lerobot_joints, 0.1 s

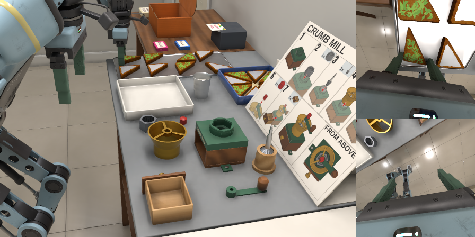R joints 155 67 -81 121 -57 115 -118, 354 -319 235, 0 0 -100, 0 -100 0, 110. L joints 138 70 -103 138 95 -87 71, 361 284 23, 0 0 -100, 7 -100 0, 63. Torso joints 328. Base. Camera 552 -973 580, 1 84 -54, 100 1 4
{"right_j1.pos": 154.7, "right_j2.pos": 67.4, "right_j3.pos": -81.0, "right_j4.pos": 121.1, "right_j5.pos": -56.8, "right_j6.pos": 115.1, "right_j7.pos": -117.7, "right_grip.pos": 100, "left_j1.pos": 138.4, "left_j2.pos": 70.1, "left_j3.pos": -103.2, "left_j4.pos": 138.1, "left_j5.pos": 95.0, "left_j6.pos": -87.4, "left_j7.pos": 71.3, "left_grip.pos": 57, "t1.pos": 328.2, "forward.pos": 0.0, "left.pos": 0.0, "turn_left.pos": 0.0}

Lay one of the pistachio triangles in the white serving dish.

{"right_j1.pos": 154.7, "right_j2.pos": 67.4, "right_j3.pos": -81.0, "right_j4.pos": 121.1, "right_j5.pos": -56.8, "right_j6.pos": 115.1, "right_j7.pos": -117.7, "right_grip.pos": 100, "left_j1.pos": 140.0, "left_j2.pos": 70.1, "left_j3.pos": -101.4, "left_j4.pos": 137.8, "left_j5.pos": 97.7, "left_j6.pos": -89.2, "left_j7.pos": 71.1, "left_grip.pos": 54, "t1.pos": 328.3, "forward.pos": 0.0, "left.pos": 0.0, "turn_left.pos": 0.0}
